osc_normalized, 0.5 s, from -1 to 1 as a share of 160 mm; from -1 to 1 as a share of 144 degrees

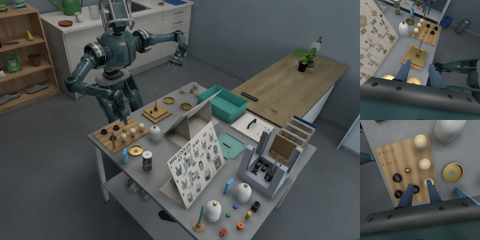R 502 -343 155, -1 17 -99, 100 -2 -2, 34. L 412 166 288, 12 -76 -64, -99 -16 0, 45. Base. Camera 1527 -1063 1193, -48 61 -63, 74 67 8

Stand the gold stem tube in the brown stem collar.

[0.131, -0.562, -0.005, -0.054, 0.004, 0.011, 0.37, 0.000, 0.000, 0.000, 0.000, 0.000, 0.000, 0.18, 0.000, 0.000, 0.000]
